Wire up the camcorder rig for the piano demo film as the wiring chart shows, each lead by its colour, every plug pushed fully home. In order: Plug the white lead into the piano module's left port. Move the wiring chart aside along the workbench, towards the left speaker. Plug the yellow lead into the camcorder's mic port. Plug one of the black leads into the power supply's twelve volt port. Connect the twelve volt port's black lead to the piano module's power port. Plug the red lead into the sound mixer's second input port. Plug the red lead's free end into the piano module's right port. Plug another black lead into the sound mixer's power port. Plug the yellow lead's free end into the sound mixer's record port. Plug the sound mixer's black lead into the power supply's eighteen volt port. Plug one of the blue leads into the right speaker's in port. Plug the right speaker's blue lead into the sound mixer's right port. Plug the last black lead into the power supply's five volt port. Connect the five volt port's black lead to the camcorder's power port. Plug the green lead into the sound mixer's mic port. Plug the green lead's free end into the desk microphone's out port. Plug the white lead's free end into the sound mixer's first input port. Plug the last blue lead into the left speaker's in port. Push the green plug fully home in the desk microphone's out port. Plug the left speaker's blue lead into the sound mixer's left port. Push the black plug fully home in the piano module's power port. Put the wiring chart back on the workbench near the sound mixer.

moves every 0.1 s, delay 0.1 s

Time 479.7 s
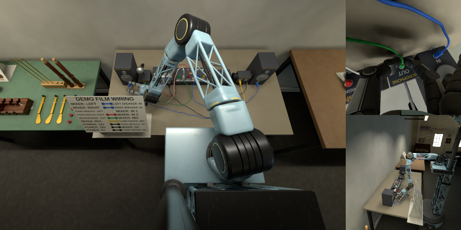C569 R443769407469571563407463495004t500483676i530624657m500510678r470619662e519620385 E500569

Rt500519492i500492506m500474486r500495504
Rt500514494i500492506m500479490r500492506
R500500502i500492506r500492506
R500499504i500492505r500492505
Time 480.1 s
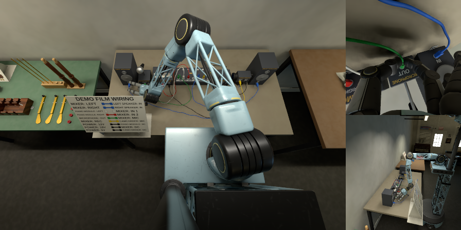C569 R443769407469571563407463495001t500486675i530615665m500510677r470614666e519620385 E500569

R500499507t500515493i500492505m500477488r500492505
R500499510t500518492i500492505m500473486r500492505
R500500511501500500500t500521490i500492505m500469482r500492504
R500500510t500524488i500492505m500465479
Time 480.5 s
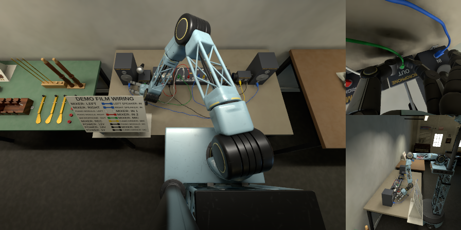C569 R443769409469571563407463495000t500486675i530605671m500510677r470604672e519619385 E500569

R500499510t500526486i500492504m500461475r500496502
Rt500529484i500495502m500458472r500495502
Ri500497501r500495502
Ri500498501
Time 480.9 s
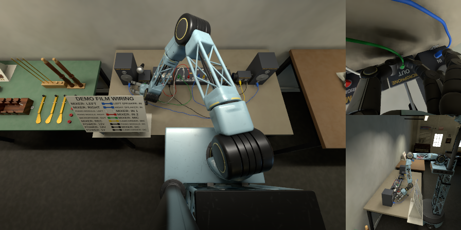C569 R443769409469571563407463495000t500487675i530596676m500509677r470597675e519619385 E500569

R500499509
R500499505
R500500501t500528485m500459473
R500500500t500520490i500508496m500469482r500508497
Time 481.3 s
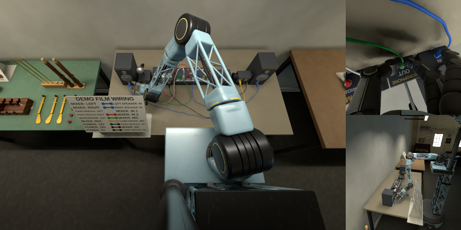C569 R443769408469571563407463495000t500487675i530595677m500509677r470595676e518620384 E500569

Rt500504497i500517491m500492495r500517491
Rt500492501i500521487m500509501r500521487
Rt500491501i500518488m500512501r500516489
Rt500490501i500514489m500512501r500514489
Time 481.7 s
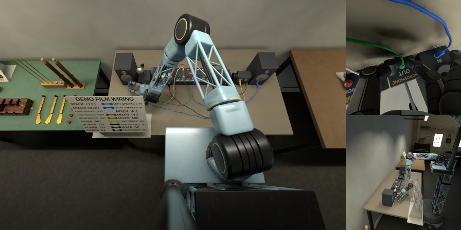C569 R443769408469570564407463495006t500483675i530613666m500513677r470613666e518620384 E500569

Rt500493501i500509493m500506501
Rt500498500m500501500
R500499500
R500497499t500501500r500501499
